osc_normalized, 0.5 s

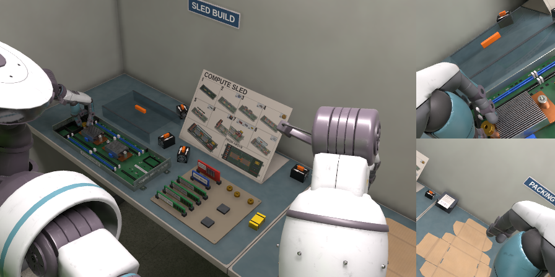R 429 -545 531, 0 0 -100, 100 0 0, 119, tips 21 -14 152, 30 130 154, 6 130 155. L 598 608 59, 0 0 -100, -100 0 0, 0, tips 8 -47 153, 37 -70 154, 9 -55 87. Base. Camera -206 -756 1133, 60 52 -60, 67 -75 2

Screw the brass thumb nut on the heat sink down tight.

[0.000, 0.000, 0.000, 0.000, 0.000, 0.000, -1.00, 0.000, 0.000, 0.000, 0.000, 0.000, 0.000, 0.000, 0.000, 0.000, 0.000, 0.000, 0.000, 0.000, 0.000, 0.000, 0.81, 0.081, 0.075, 0.000, -0.076, -0.072, -0.001, 0.000, 0.000, 0.000, 0.000, 0.000, 0.000]
